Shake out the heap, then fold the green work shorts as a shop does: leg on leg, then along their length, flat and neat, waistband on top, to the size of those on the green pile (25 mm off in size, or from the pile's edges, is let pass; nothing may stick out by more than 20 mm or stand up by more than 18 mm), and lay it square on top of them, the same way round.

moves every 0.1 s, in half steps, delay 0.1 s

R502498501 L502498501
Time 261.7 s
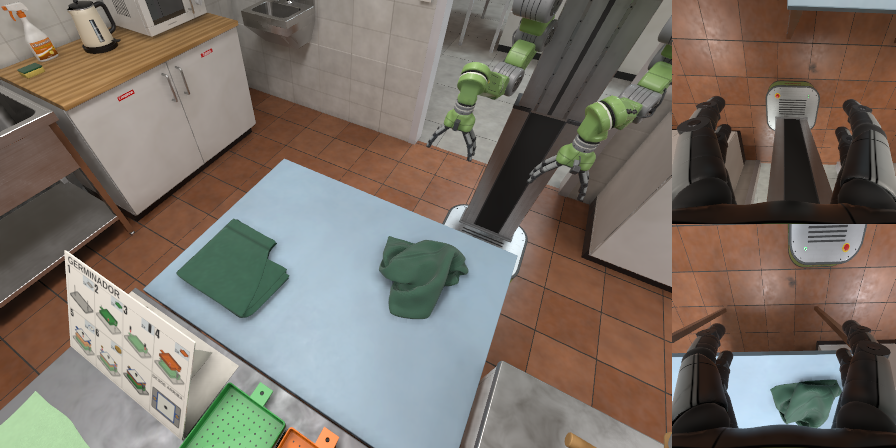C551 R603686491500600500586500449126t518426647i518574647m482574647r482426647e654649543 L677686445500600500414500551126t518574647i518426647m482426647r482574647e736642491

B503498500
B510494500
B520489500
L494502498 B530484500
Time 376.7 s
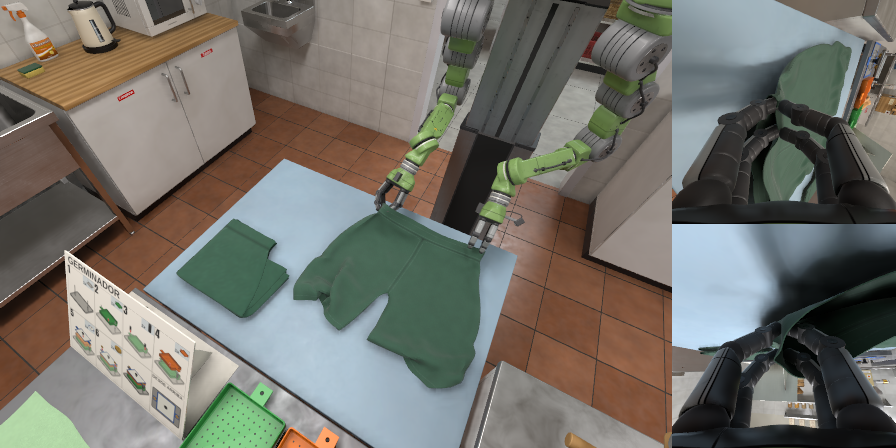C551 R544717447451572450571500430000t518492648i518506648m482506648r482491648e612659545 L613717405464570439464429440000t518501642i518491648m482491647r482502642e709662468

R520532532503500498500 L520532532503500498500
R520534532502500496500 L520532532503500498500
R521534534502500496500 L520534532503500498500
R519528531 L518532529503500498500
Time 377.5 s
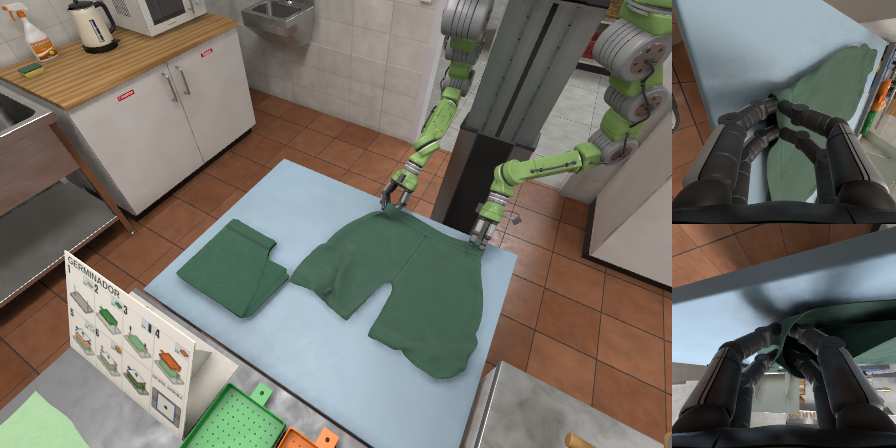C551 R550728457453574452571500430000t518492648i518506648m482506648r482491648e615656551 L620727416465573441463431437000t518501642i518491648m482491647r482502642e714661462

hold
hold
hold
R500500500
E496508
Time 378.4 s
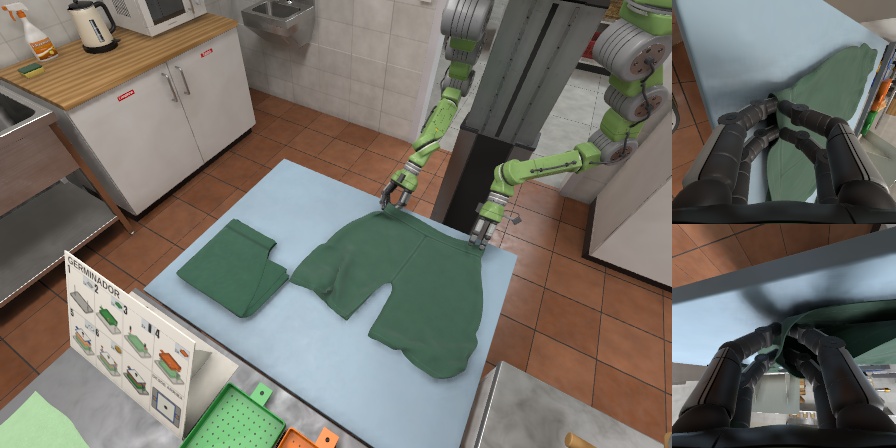C551 R550728457453574452571500430000t518492648i518506648m482506648r482491648e615656550 L619727415465573441463431437000t518501642i518491648m482491647r482502642e714661463

hold
hold
hold
hold
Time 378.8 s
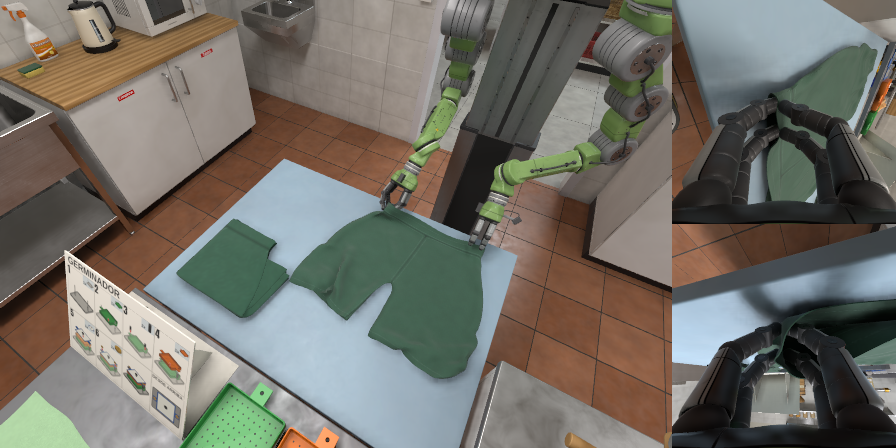C551 R550728457453574452571500430000t518492648i518506648m482506648r482491648e615656550 L619727415465573441463431437000t518501642i518491648m482491647r482502642e714661463

hold
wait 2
L500506497t501482489i500540471m500539472r500472481
L501508494t501493496i500527483m500526483r500485491
L500506497t501511503i500502496m500502496r500507502
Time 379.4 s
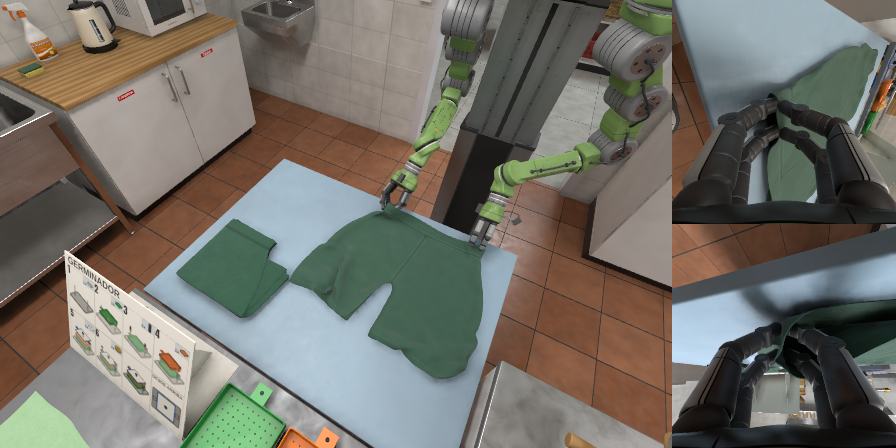C551 R550728457453574452571500430000t518492648i518506648m482506648r482491648e615656550 L619728415465573441463431437000t518501642i518491648m482490647r482502642e714661463

L500502500t501522505i500487499m500487499r500520505
Lt500523505i500485499m500485500r500523506
Lt500517503i500485501m500485501r500520504
Lt500505501i500494501m500494501r500508501
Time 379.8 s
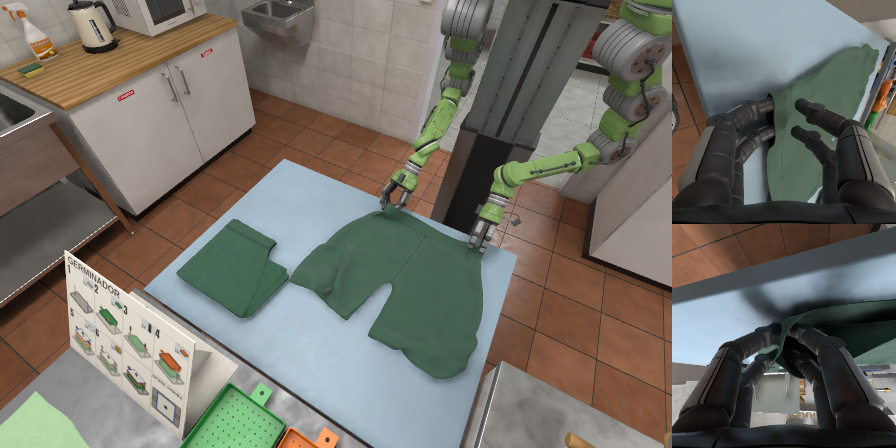C551 R550728457453574452571500430000t518492648i518506648m482506648r482491648e615656550 L620729415465573441463432437032t518525647i518477647m482476646r482524647e714661463

Lt500499500i500499500m500499500r500501500
hold
Lr500498500
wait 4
L497502497
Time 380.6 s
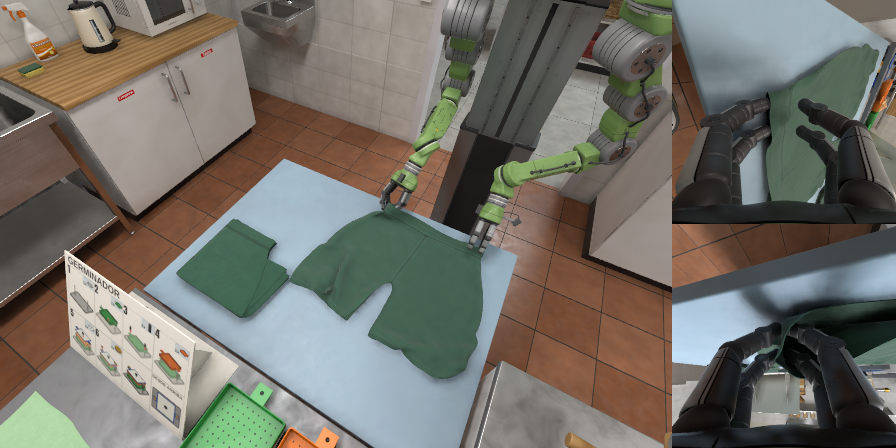C551 R550728457453574452571500430000t518492648i518506648m482506648r482491648e615656550 L620729415465573441463432437030t518523647i518477647m482476647r482523647e714661463

hold
hold
hold
L506492511t500504500i500496500m500496500r500504500
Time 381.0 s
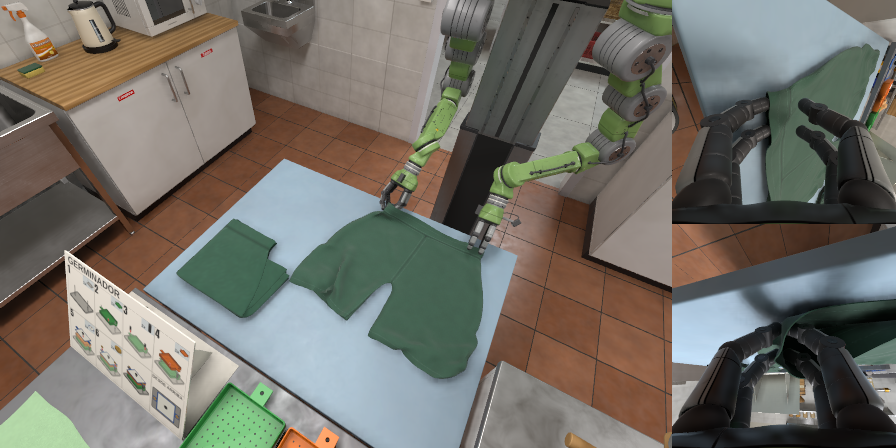C551 R550728457453574452571500430000t518492648i518506648m482506648r482491648e615656550 L619729414465573441463432437030t518523647i518477647m482476647r482523647e713661463

L512484521t500510500i500490500m500491500r500510500
L515480524t500515500i500485500m500486500r500515500
L512476521t500516500i500483500m500484500r500516500
L504458507i500488500
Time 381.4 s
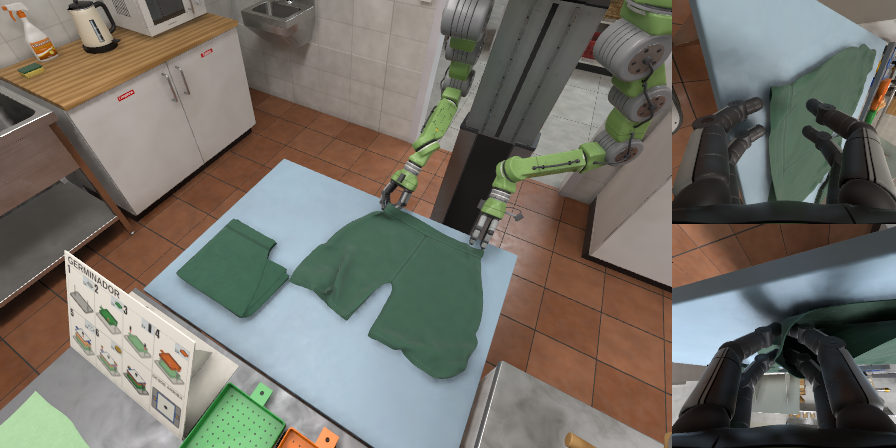C551 R550728457453574452571500430000t518492648i518506648m482506648r482491648e615656550 L622725419465573441463431437057t518537647i518464647m482464647r482536647e718659459

L494438492
L490428485
L488428479
L475446453502500499500
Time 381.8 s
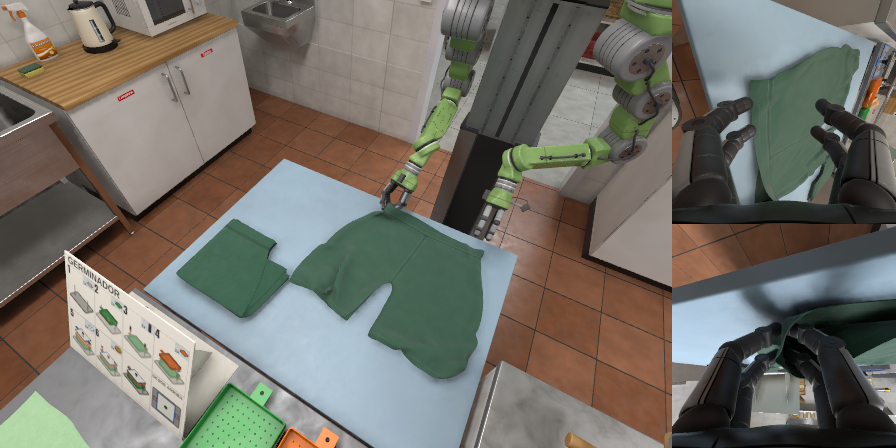C551 R550728457453574452571500430000t518492648i518506648m482506648r482491648e615656550 L620710416465573441463432437069t518543647i518457647m482458647r482542647e718657462

L460466426
L455476413
L453476412500500500500
L453476412502500499500
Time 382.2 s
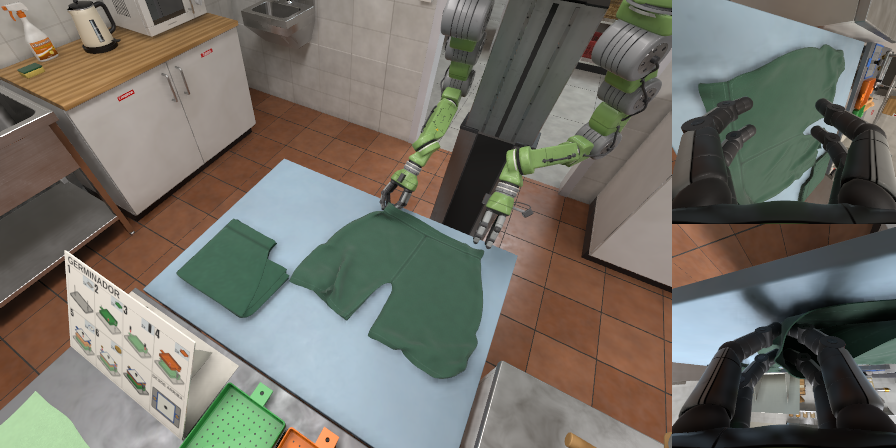C551 R550728458453574452571500430000t518492648i518506648m482506648r482491648e615656550 L612704399465574442462433436069t518543647i518457647m482458647r482542647e702663470

L455478413
L455476413
L456476415502500499500
L456476415
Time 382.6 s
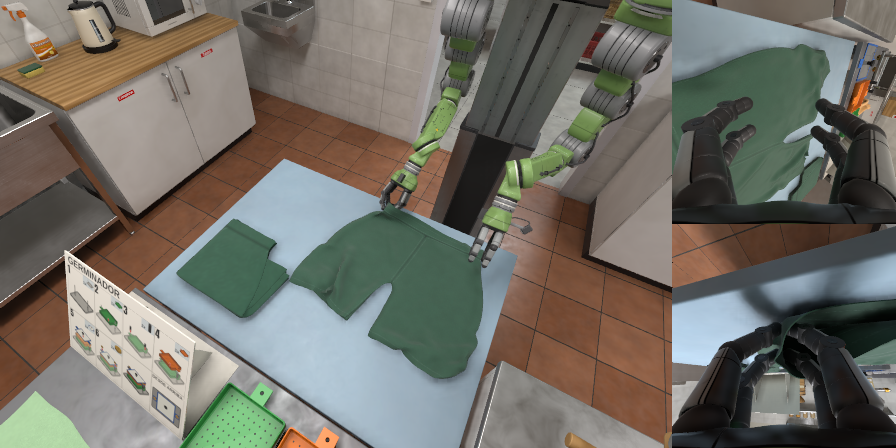C551 R550728457453574452571500430000t518492648i518506648m482506648r482491648e615655550 L602700381466575443462434436069t518543647i518457647m482458647r482542647e683666462

L456478415
L458488418
L461500421502500499500
L464506421
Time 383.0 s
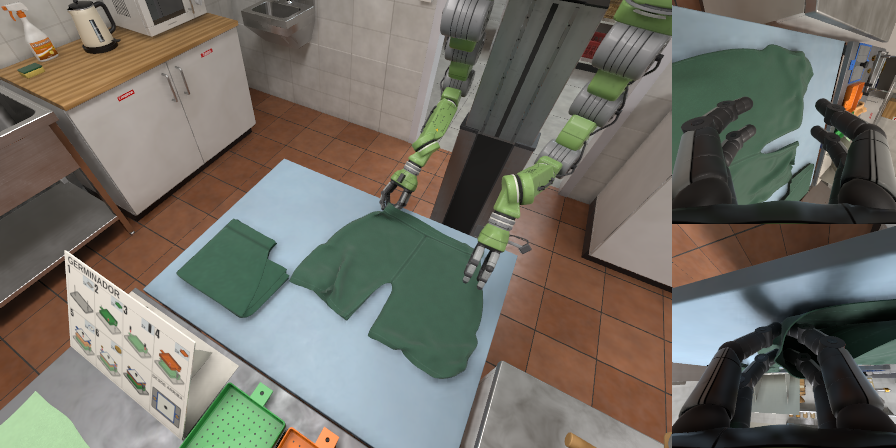C551 R550728457453574452571500430000t518492648i518506648m482506648r482491648e615655550 L592697360466576444461435435069t518543647i518457647m482458647r482542647e668666449

L465506423502500499500
L465506423
L462506422
L462508422502500499500
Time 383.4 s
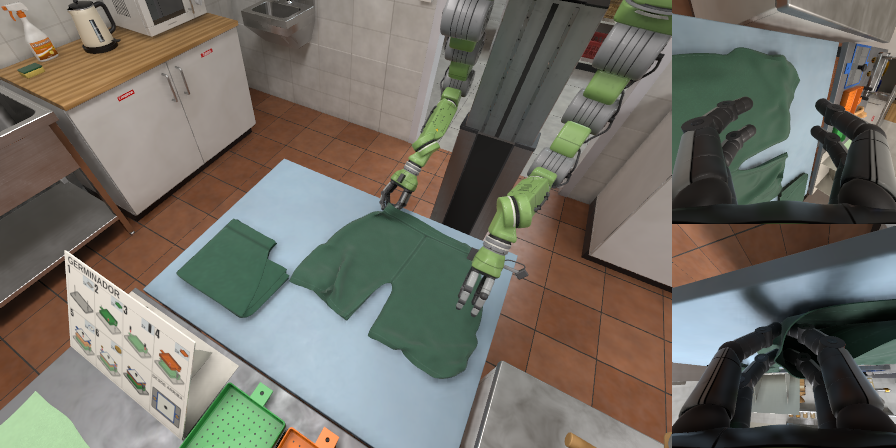C551 R550728457453574452571500430000t518492648i518506648m482506648r482491648e615655550 L585699345467577445460436434069t518543647i518457647m482457647r482542647e657662436

L463508424
L463506424
L467506429500498500500
L480502457
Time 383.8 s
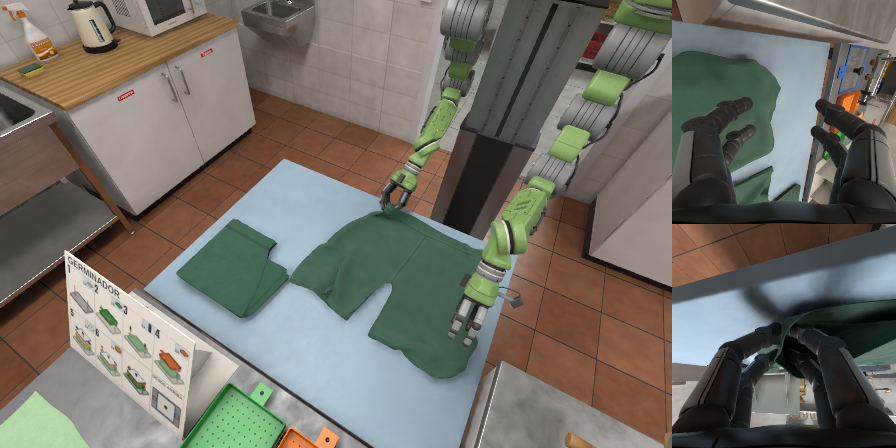C551 R550728457453574452571500430000t518492648i518506648m482506648r482491648e615655550 L577701328468578446460437433069t518543647i518457647m482457647r482542647e646654421

hold
L501500504
hold
L498502504502500499500
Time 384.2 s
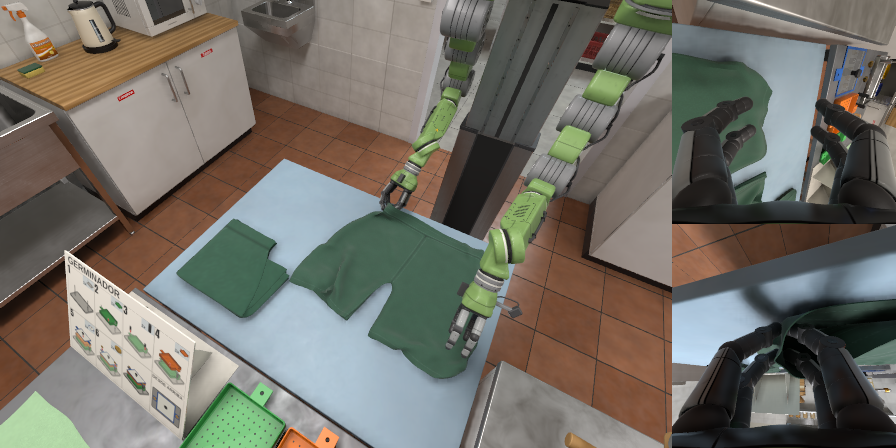C551 R550728457453574452571500430000t518492648i518506648m482506648r482491648e615655551 L576700326468578446460437433069t518543647i518457647m482457647r482542647e645653420

L478514502501498489500
L459522500502494477500
L449526501504492473500
L453522502503492475500
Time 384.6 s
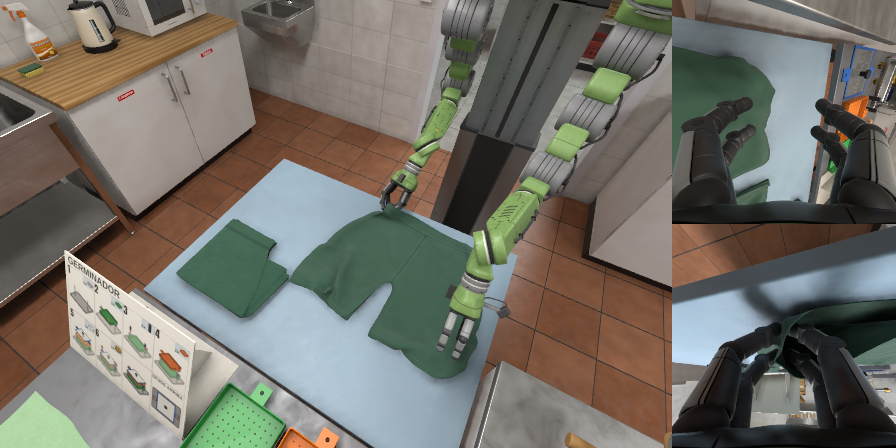C551 R550728457453574452571500430000t518492648i518506648m482506648r482491648e615656550 L569705326480582447455444430069t518543647i518457647m482457647r482542647e635645414

L473512504502496483500
hold
hold
L505496503
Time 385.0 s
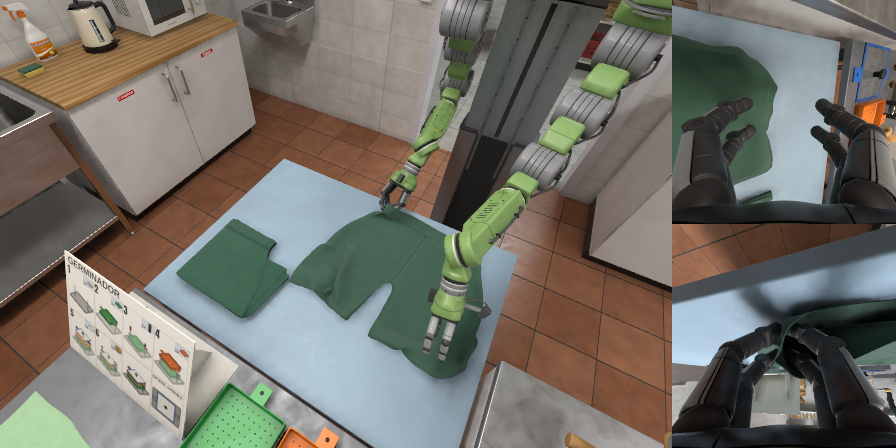C551 R550728457453574452571500430000t518492648i518506648m482506648r482491648e615655551 L566707326488584447452448429069t518543647i518457647m482457647r482542647e628638412

hold
R502500499 L503498500
R503500497 L506498498500498500500 B500499498
R506500495500498500500 L512498495 B501499497
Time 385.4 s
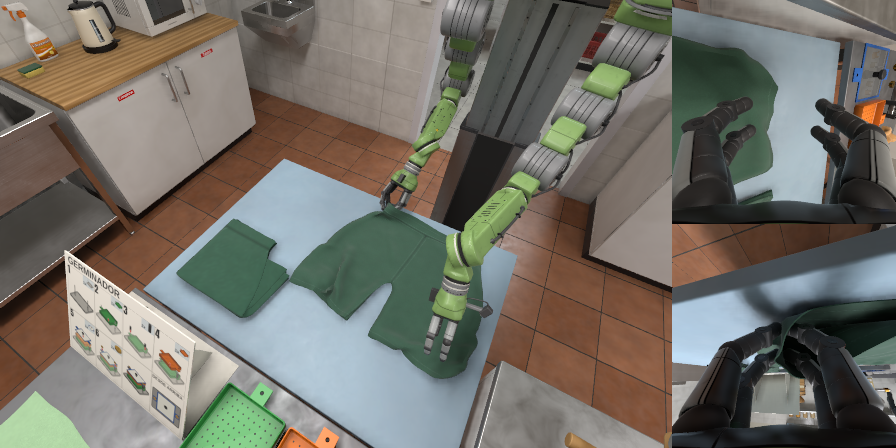C551 R550728457453574453571500430000t518492648i518506648m482506648r482491648e615656551 L566707326488584447452448429069t518543647i518457647m482457647r482542647e628639412

R509500495 L519498495500498500500 B501498495
R511498491500498500500 L526498494500496500500 B501497493
R514498488500496500500 L532500492 B501496491
R517500486500496500500 L535498489498496501500 B501496490
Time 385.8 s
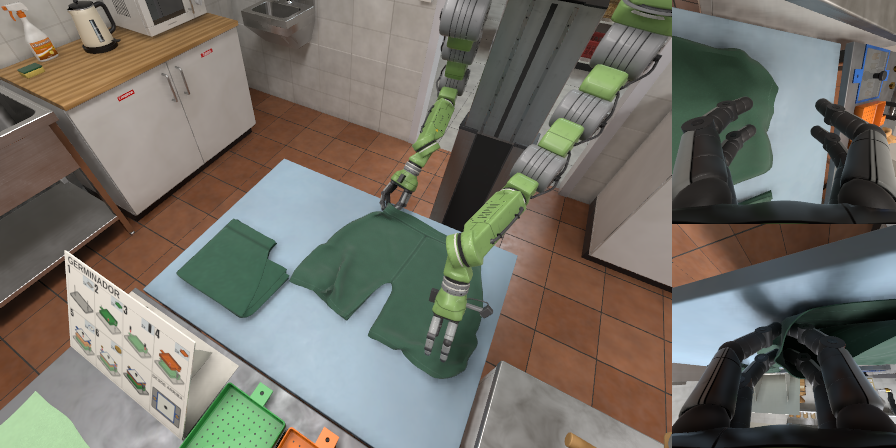C551 R550728457453574452571500430000t518492648i518506648m482506648r482491648e611656553 L566707326488584447452448429069t518543647i518457647m482457647r482542647e628641412

R520500483500494500500 L541500486500494500500 B502495488
R521498482500494500500 L547498483500494500500 B502494487
R522498480500494500500 L549496483500494500500 B502494485
R525500477500494500500 L556500482500494500500 B502493484
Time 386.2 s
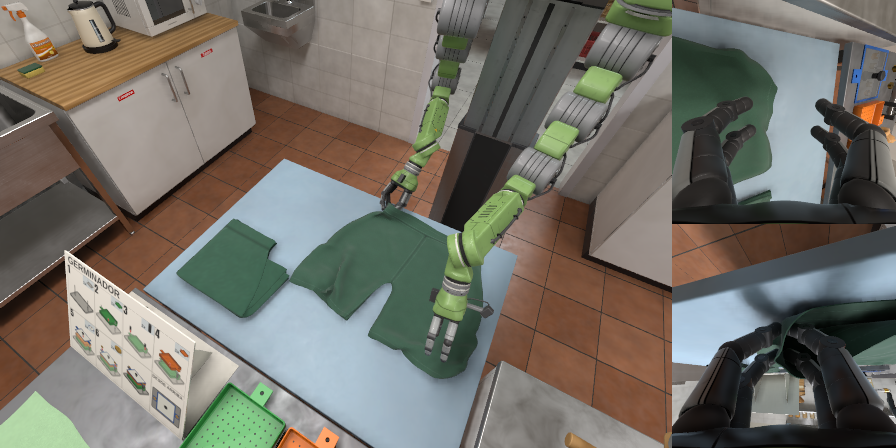C551 R550728457453574453571500430000t518492648i518506648m482506648r482491648e603657557 L567707326488584447453448429069t518543647i518457647m482457647r482542647e628645414

R528500474500492500500 L559498478500494500500 B502492482
R529500472500492500500 L564500478500492500500 B503492481
R530498473500492500500 L565498478499492499500 B503492480
R531498472500492500500 L571500477499490499500 B503491479
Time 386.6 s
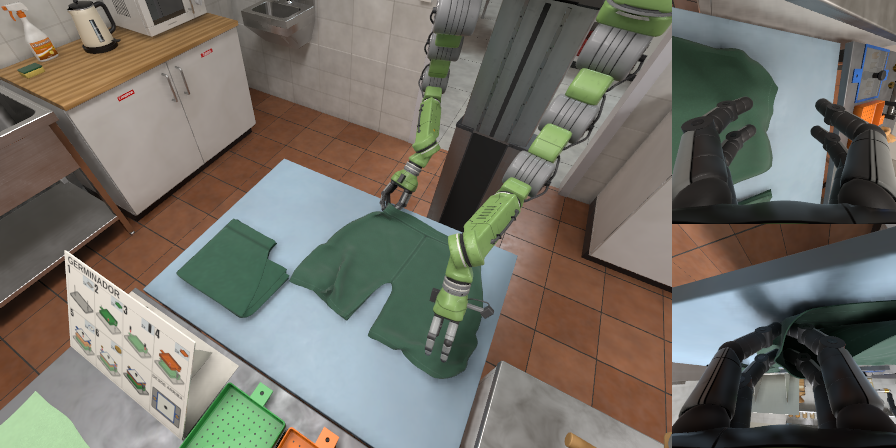C551 R550728457453574453571500430000t518492648i518506648m482506648r482491648e594659559 L566707326488584447452448429069t518543647i518457647m482457647r482542647e627649415

R533500468500490500500 L573498473500490500500 B503491478
R534500469499490499500 L577498473500490500500 B503491477
R537500468499490499500 L578498473500490500500 B503490477
R537498466500490500500 L582500473500490500500 B503490477
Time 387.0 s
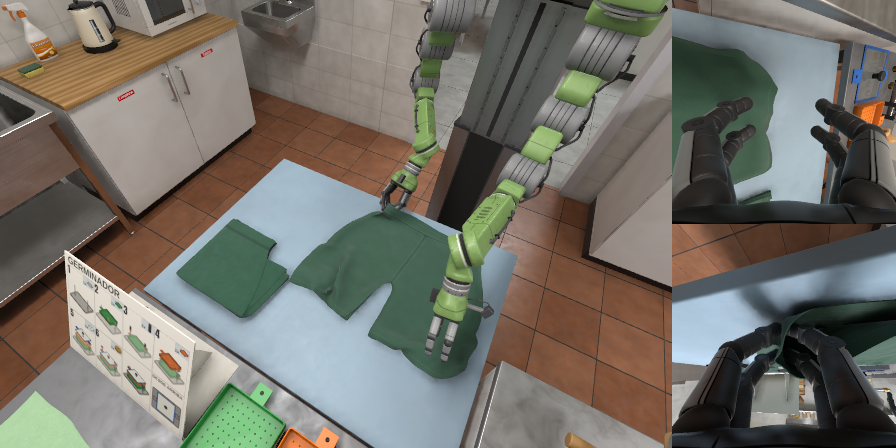C551 R550728457453574452571500430000t518492648i518506648m482506648r482491648e586661561 L567707326487584447453448429069t518543647i518457647m482457647r482542647e625652418

R537498466500490500500 L581498472498490499500 B503490476
R538500466501490498500 L581498473498490499500 B503490475
R537500466501490498500 L582500473500490500500 B503489475
R536498465500490500500 L582498471500490500500 B503489475
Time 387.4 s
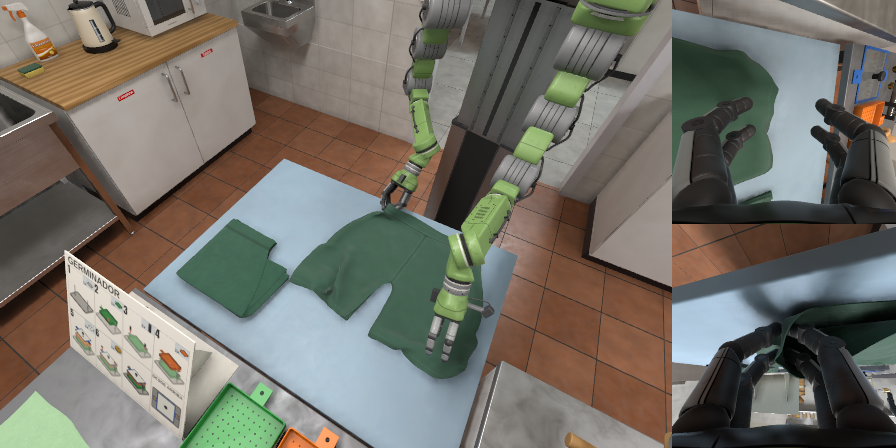C551 R551728457453574453571500430000t518492648i518506648m482506648r482491648e580663562 L567707326487584447453448429069t518543647i518457647m482457647r482542647e622655420

R536500467500490500500 L583498471500490500500 B503490475
R537500467498490499500 L580498473498490499500 B504490476
R537500467498490499500 L579498471498490499500 B504490476
R536498466501490498500 L578498471500490500500 B503490477
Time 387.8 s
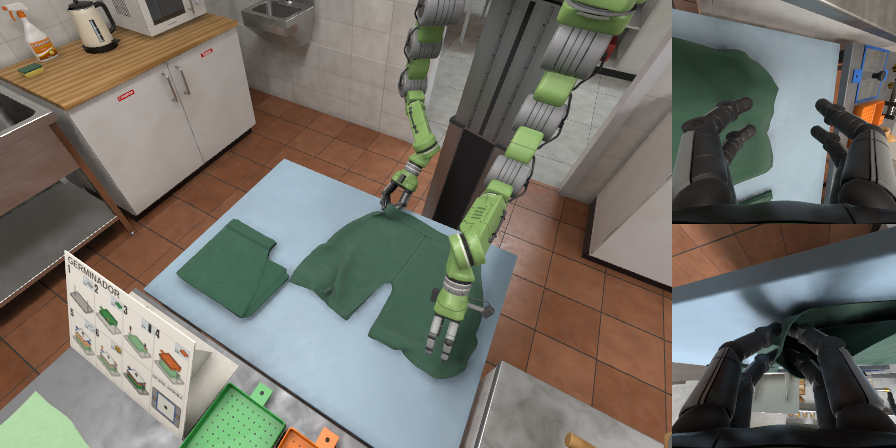C551 R550728457453574452571500430000t518492648i518506648m482506648r482491648e576665562 L567707326487584447453448429069t518543647i518457647m482457647r482542647e618657423

R533498469501490498500 L577500475501490498500 B503490477
R533498471500490500500 L574498477500490500500 B503490478
R532500472500490500500 L570498478500490500500 B503491479
R532500472500492500500 L567498478498492499500 B502492480
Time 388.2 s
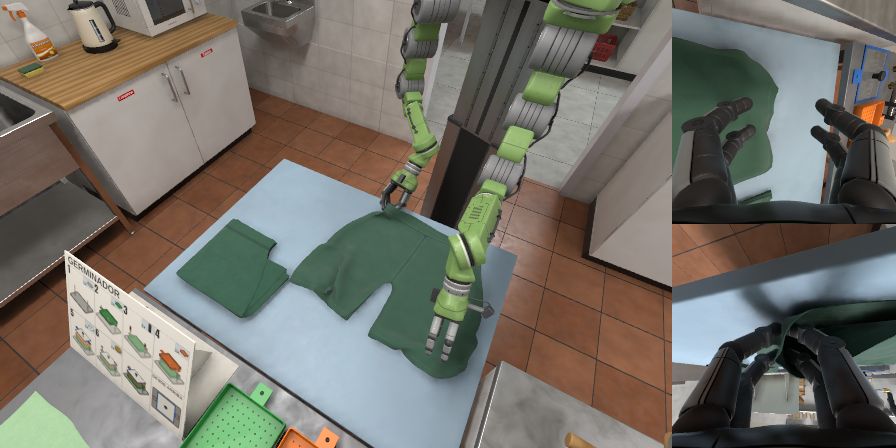C551 R550728457453574452572500430000t518492648i518506648m482506648r482491648e573667563 L567707326487584447453448428069t518543647i518457647m482457647r482542647e614658425

R530498473500492500500 L564498477498492499500 B502492480
R528498476500492500500 L560498479500492500500 B502492481
R525500477499492497500 L556498481500494500500 B503493483
R523500480499494497500 L552498485500494500500 B503494485
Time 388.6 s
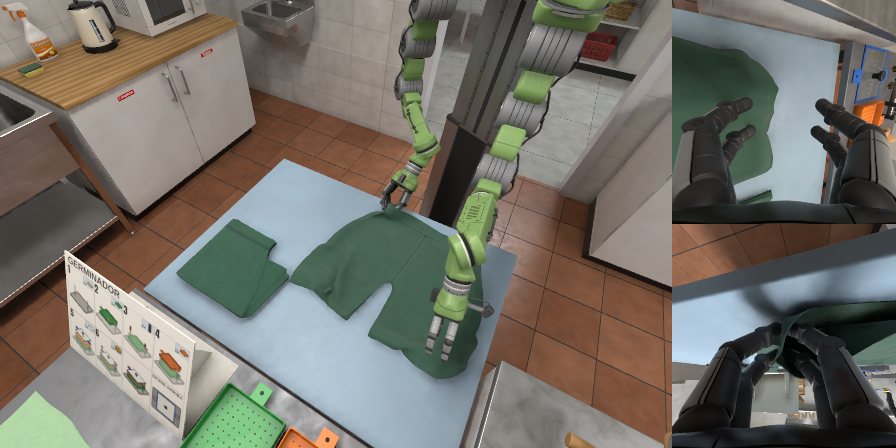C551 R550728457453574452571500430000t518492648i518506648m482506648r482491648e573668563 L567707326487584447453448429069t518543647i518457647m482457647r482542647e611659427

R522498481500494500500 L546498486501494498500 B502494486
R518498484500494500500 L541498486499494497500 B501495488
R516500487500496500500 L536498487498494499500 B501495489
R515500489500496500500 L532498492 B501496491
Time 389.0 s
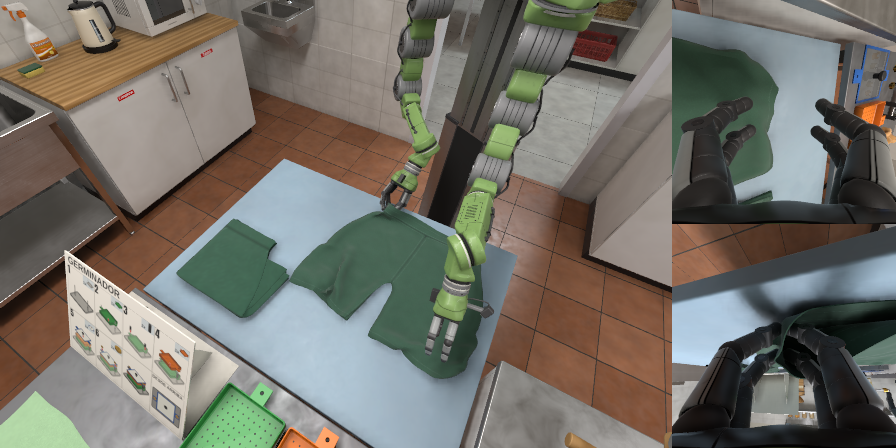C551 R551728457453574452571500430000t518492648i518506648m482506648r482491648e572669563 L567707326488584447453448429069t518543647i518457647m482457647r482542647e609659428

R512498492 L526498494500498500500 B501497492
R509498495500498500500 L519498495500498500500 B501498494
R506500496 L512498496 B501498496
R503500497 L507498498500498500500 B501499498
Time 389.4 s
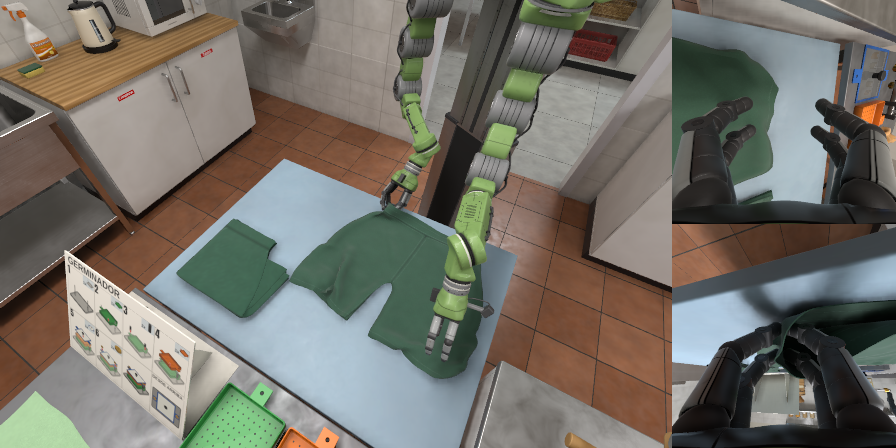C551 R550728457453574453571500430000t518492648i518506648m482506648r482491648e572669563 L566707326487584447452448429069t518543647i518457647m482457647r482542647e607659429

L504498501
hold
hold
hold
hold
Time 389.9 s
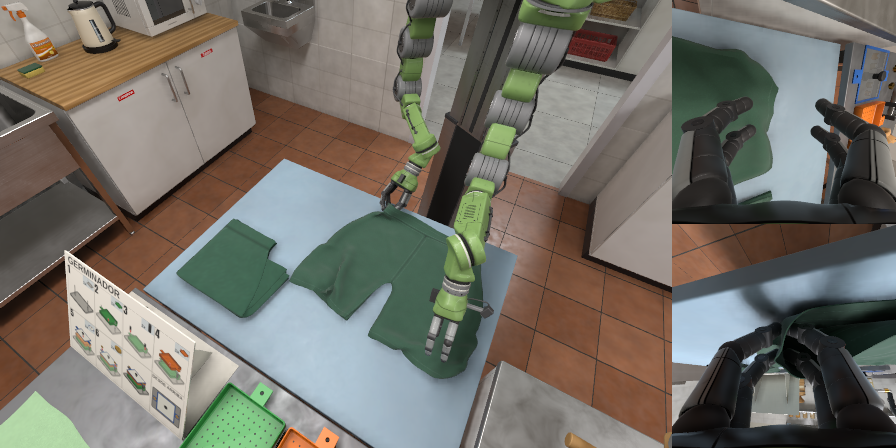C551 R550728457453574453571500430000t518492648i518506648m482506648r482491648e572669563 L567707326488584447453448429069t518543647i518457647m482457647r482542647e607659429

hold
R501498503e500508500 L501496503e498508499
Re499516502 Le499514497
Re499522502 Le499518497
R499496502e499524502 Le499520497
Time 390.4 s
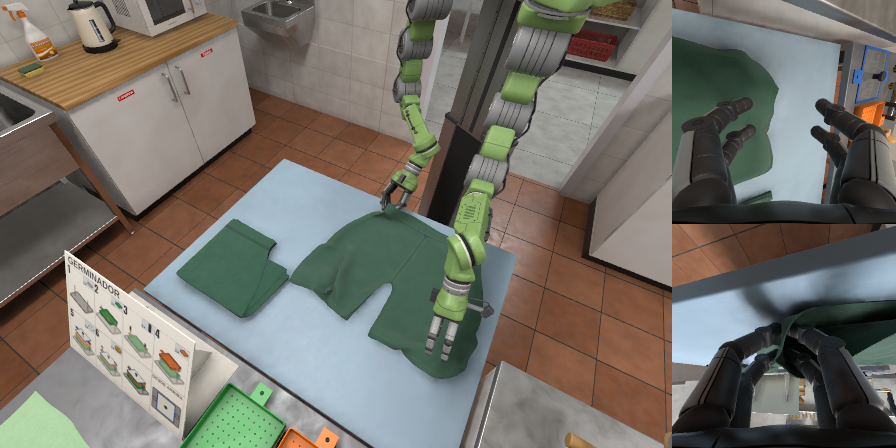C551 R551728457453574453571500430000t518492648i518506648m482506648r482491648e572672563 L567707326488584447453448429069t518543647i518457647m482457647r482542647e607661429

Re499528502 Le497524497
Re499532502 Le498528495
Re500534500 L499496502e496530494
Re500534500 Le496528494
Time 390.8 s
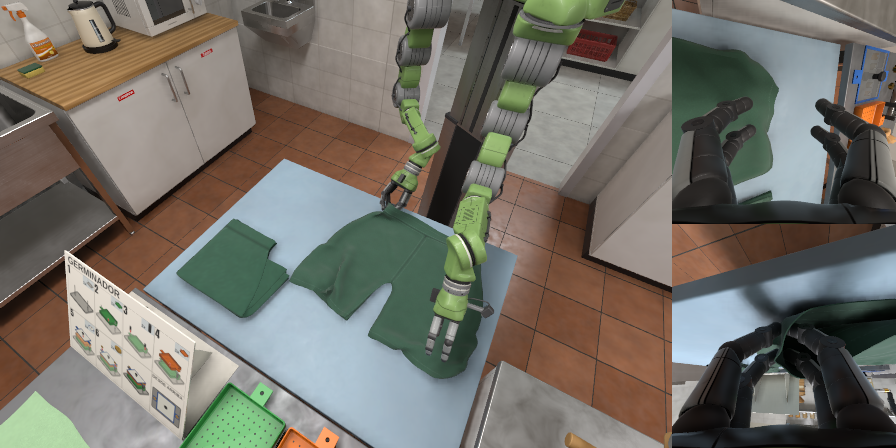C551 R550728457453574452571500430000t518492648i518506648m482506648r482491648e572678564 L567707326488584447453448429069t518543647i518457647m482457647r482542647e607667428

Re501534498 Le496526494
Re501532498 Le496526494
Re501530498 Le496524494
Re500530496 Le497522492
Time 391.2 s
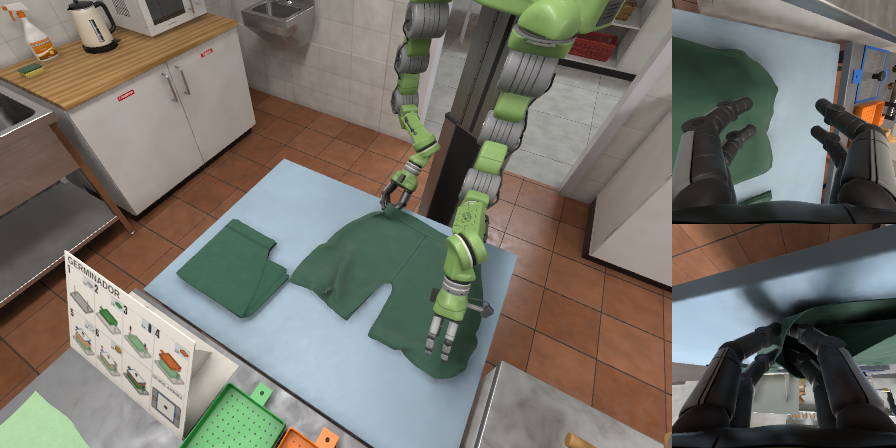C551 R550728457453574452571500430000t518492648i518506648m482506648r482491648e572685564 L566707326488584447453448429069t518543647i518457647m482457647r482542647e606673427

Re500530496 Le496522494
Re500528494 Le497522492
Re500526494 Le497520492
Re500526496 L501498503e497518492
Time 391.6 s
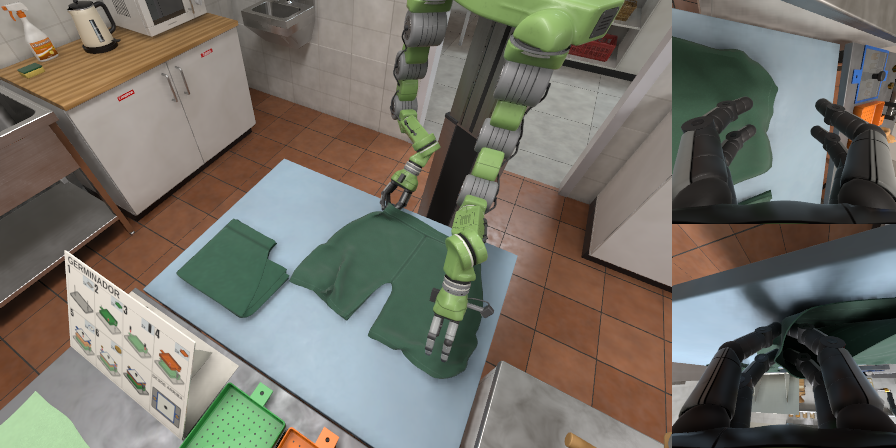C551 R550728457453574453571500430000t518492648i518506648m482506648r482491648e572691563 L567707326488584447453448429069t518543647i518457647m482457647r482542647e606678425

Re500526494 Le497518492
Re500524494 Le497518492
Re500522494 Le497516492
R501500503e500520494 Le496514494
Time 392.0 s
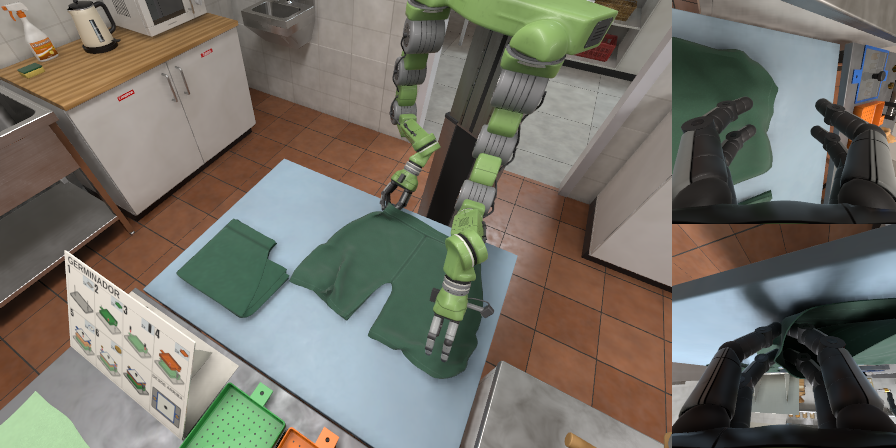C551 R550728457453574452571500430000t518492648i518506648m482506648r482491648e572697562 L567707326488584447453448429069t518543647i518457647m482457647r482542647e605682424

Re500520494 L501498503e498512495
Re500518494 Le498512495
R499500502e500516494 Le498512495
Re500514494 Le498510495
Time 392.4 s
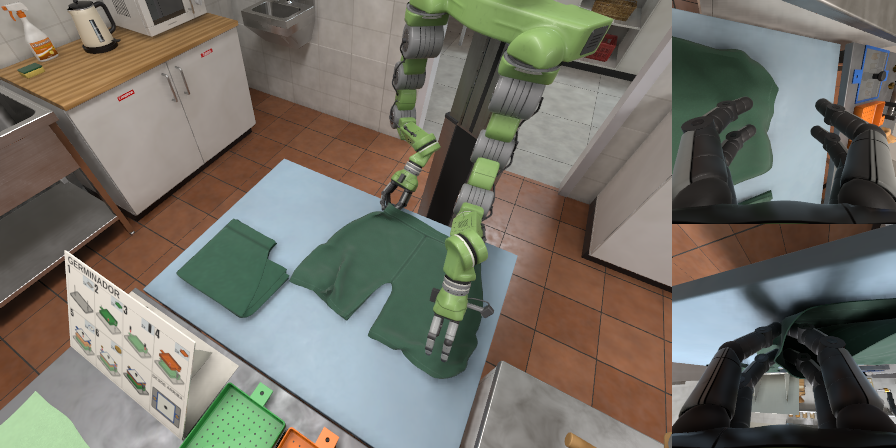C551 R550728457453574453571500430000t518492648i518506648m482506648r482491648e572700561 L567707326488584447453448429069t518543647i518457647m482457647r482542647e605684423

Re500514496 Le498508495
R501500503e500514496 L501500503e498508495
Re500514496 Le498510495
Re500512494 Le498508495
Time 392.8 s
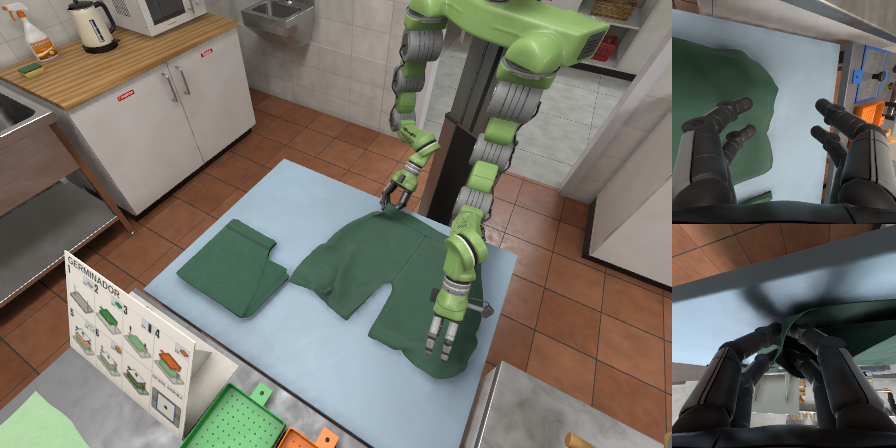C551 R550728457453574452571500430000t518492648i518506648m482506648r482491648e572703560 L567707326488584447453448429069t518543647i518457647m482457647r482542647e604686422

Re500508496 Le497504497
hold
hold
E501500
E514498
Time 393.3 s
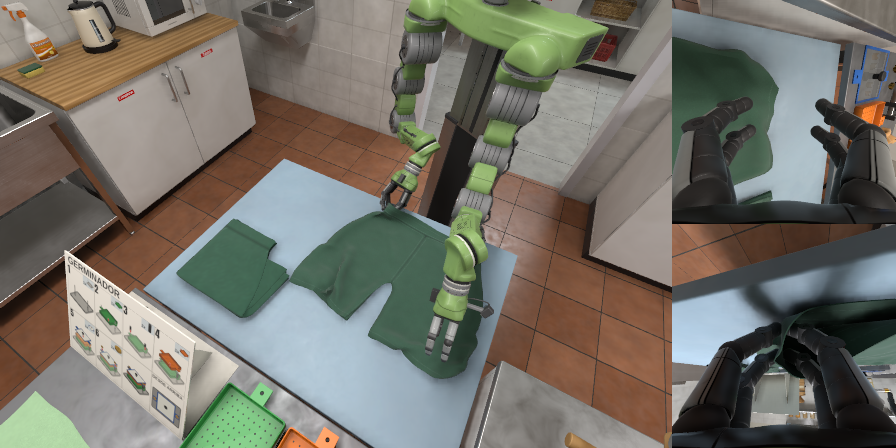C551 R550728457453574453571500430000t518492648i518506648m482506648r482491648e572704560 L567707326488584447453448429069t518543647i518457647m482457647r482542647e604687422

E541492
E575486
E602480
E611478
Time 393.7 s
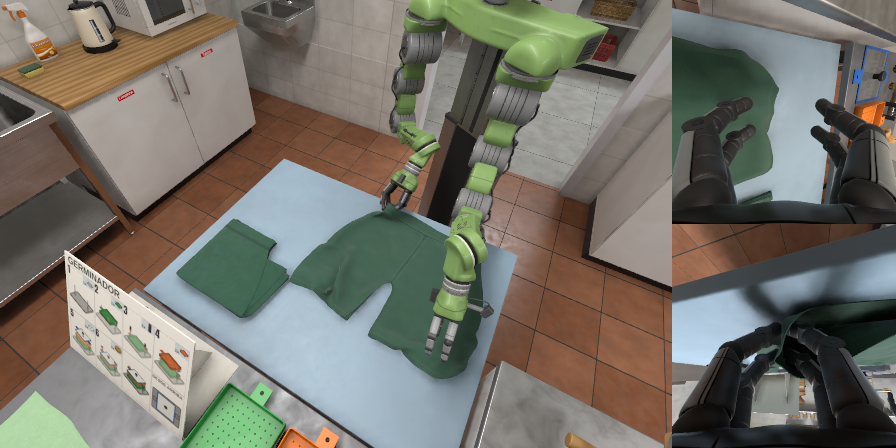C551 R550728457453574453571500430000t518492648i518506648m482506648r482491648e572704560 L567707326488584447453448429069t518543647i518457647m482457647r482542647e604687422

E601480
E572486
hold
hold
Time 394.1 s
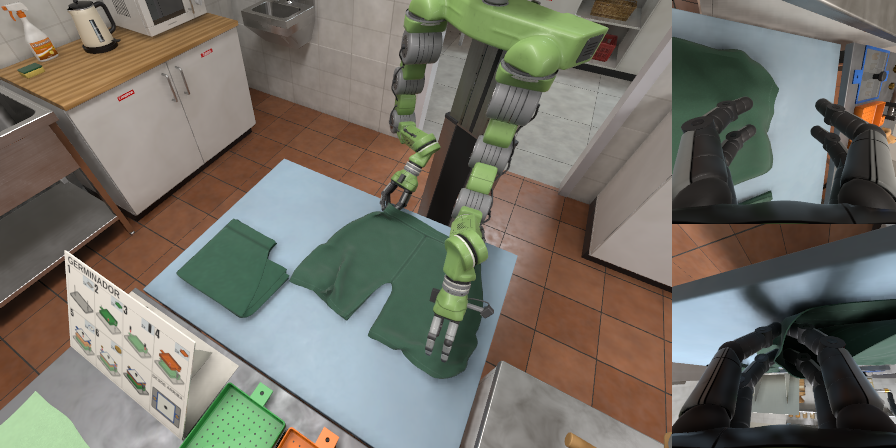C551 R550728457453574453571500430000t518492648i518506648m482506648r482491648e572704560 L567707326488584447453448429069t518543647i518457647m482457647r482542647e604687422

hold
hold
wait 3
R502500503 L502498503 B501500500
R504500510 L504498510 B503502500
